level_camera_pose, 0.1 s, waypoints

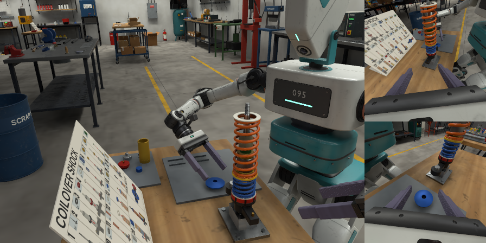R 94 566 917, 56 57 -60, -74 0 -68, 89. L 278 410 522, -55 57 61, 74 0 67, 88. Base. Camera 1357, -2 37 93, 100 4 0
R523642479556557440426500432089 L570603381445557561574500567088 B500500500

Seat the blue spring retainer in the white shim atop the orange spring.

R524648479556556439426500433089 L570602381445557561575500567088
